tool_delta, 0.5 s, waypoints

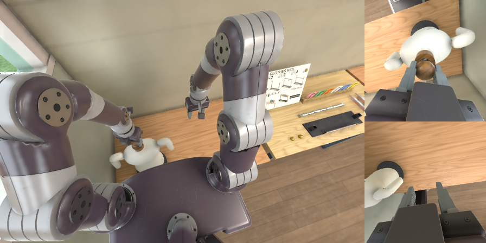R 63 604 387, -1 100 3, 96 0 28, 48. L -214 622 247, 0 100 0, -98 0 19, 39. Base. Camera 1047, 0 87 50, 100 0 0

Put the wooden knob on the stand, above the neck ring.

R500499500 L500499513500500543489 B500500500
